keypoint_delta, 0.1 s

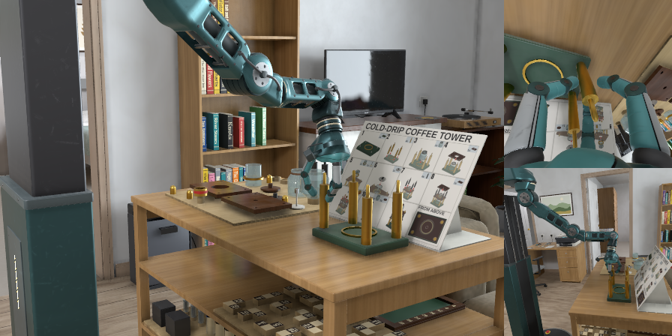R 179 335 1521, -8 98 20, -34 -21 92, 34, tips 0 -26 152, 22 13 152, -22 12 152. Base. Camera 1273, 0 18 98, 100 1 0

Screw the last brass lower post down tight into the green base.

R509500508506501498454500471t500500500i500500500m500500500 B500500500
